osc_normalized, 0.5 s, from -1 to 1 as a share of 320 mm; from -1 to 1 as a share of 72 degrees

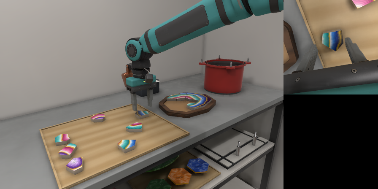R 607 101 52, 0 -1 -100, 10 100 -1, 62. Camera 23 556 359, 74 -58 -33, -63 -78 -4

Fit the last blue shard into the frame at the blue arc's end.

[0.001, 0.004, -0.016, -0.001, 0.001, -0.002, -0.13]
